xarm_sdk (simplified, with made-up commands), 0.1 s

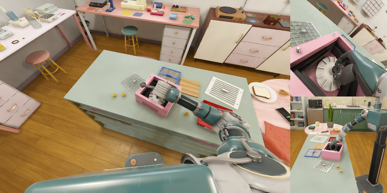R 506 -134 68, 1 2 -100, 93 -38 0, 21, tips 15 26 124, 24 62 125, 6 61 125, -10 42 56, -22 42 51. Base. Head -5 58. Camera 121 -10 666, 53 -4 -85, -9 -100 0
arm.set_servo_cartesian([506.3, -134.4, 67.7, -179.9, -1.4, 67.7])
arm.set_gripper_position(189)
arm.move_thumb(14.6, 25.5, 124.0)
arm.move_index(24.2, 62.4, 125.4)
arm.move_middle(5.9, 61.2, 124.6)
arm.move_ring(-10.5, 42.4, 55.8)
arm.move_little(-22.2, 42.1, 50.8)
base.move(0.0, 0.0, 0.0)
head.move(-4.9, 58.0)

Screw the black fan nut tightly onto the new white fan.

arm.set_servo_cartesian([506.5, -133.9, 68.1, -180.0, -0.9, 49.7])
arm.set_gripper_position(60)
arm.move_thumb(15.6, 28.5, 123.9)
arm.move_index(24.2, 60.4, 125.4)
arm.move_middle(5.9, 60.2, 124.7)
arm.move_ring(-10.7, 42.6, 55.6)
arm.move_little(-21.8, 42.1, 50.7)
head.move(-4.8, 57.8)
